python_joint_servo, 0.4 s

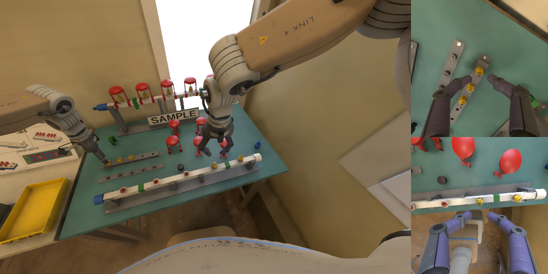R joints 129 -2 -129 102 -44 30 -78, 364 -87 190, 0 0 -100, 0 -100 0, 28, tips 0 -23 146, 0 22 146. L joints 92 28 -119 49 -69 19 -28, 493 389 62, 0 0 -100, 79 61 -1, 29, tips 0 23 146, 0 -22 146. Torso joints 540. Base. Camera 97 -10 587, 65 -10 -75, -15 -99 0
right.servo_j([2.247, -0.028, -2.247, 1.782, -0.772, 0.519, -1.355])
right.gripper.move(0.028)
right.move_thumb(0.000, -0.023, 0.146)
right.move_index(0.000, 0.022, 0.146)
left.servo_j([1.607, 0.496, -2.075, 0.861, -1.196, 0.332, -0.492])
left.gripper.move(0.029)
left.move_thumb(0.000, 0.023, 0.146)
left.move_index(0.000, -0.022, 0.146)
torso.move(0.540)
base.move(0.000, 0.000, 0.000)

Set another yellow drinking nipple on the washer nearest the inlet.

left.servo_j([1.537, 0.469, -2.085, 0.799, -1.139, 0.333, -0.502])
left.move_index(0.000, -0.023, 0.147)
